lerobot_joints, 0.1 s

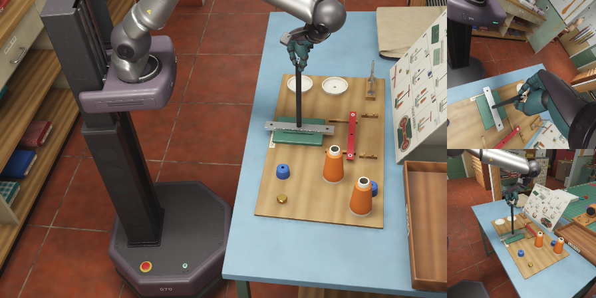R joints 9 43 -20 66 35 104 -146, 530 -95 275, 0 0 -100, -48 88 0, 6, tips 15 32 124, 16 62 126, 6 43 74, -10 40 66, -21 39 60. Torso joints 773. Base. Camera 465 -1248 1186, -10 68 -73, 99 3 -11
{"j1.pos": 8.6, "j2.pos": 43.1, "j3.pos": -19.6, "j4.pos": 65.8, "j5.pos": 34.5, "j6.pos": 104.3, "j7.pos": -146.2, "grip.pos": 6, "thumb_x.pos": 15.4, "thumb_y.pos": 31.8, "thumb_z.pos": 124.5, "index_x.pos": 15.7, "index_y.pos": 62.1, "index_z.pos": 125.7, "middle_x.pos": 6.3, "middle_y.pos": 43.4, "middle_z.pos": 74.3, "ring_x.pos": -10.0, "ring_y.pos": 39.9, "ring_z.pos": 66.1, "little_x.pos": -21.5, "little_y.pos": 38.8, "little_z.pos": 59.6, "t1.pos": 772.9, "forward.pos": 0.0, "left.pos": 0.0, "turn_left.pos": 0.0}

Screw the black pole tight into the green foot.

{"j1.pos": 8.4, "j2.pos": 42.9, "j3.pos": -19.7, "j4.pos": 66.3, "j5.pos": 35.0, "j6.pos": 103.7, "j7.pos": -145.3, "grip.pos": 0, "thumb_x.pos": 14.3, "thumb_y.pos": 35.6, "thumb_z.pos": 124.5, "index_x.pos": 15.7, "index_y.pos": 56.1, "index_z.pos": 125.7, "middle_x.pos": 6.2, "middle_y.pos": 43.5, "middle_z.pos": 74.0, "ring_x.pos": -10.0, "ring_y.pos": 39.8, "ring_z.pos": 65.8, "little_x.pos": -21.3, "little_y.pos": 38.7, "little_z.pos": 59.6, "t1.pos": 772.9, "forward.pos": 0.0, "left.pos": 0.0, "turn_left.pos": 0.0}
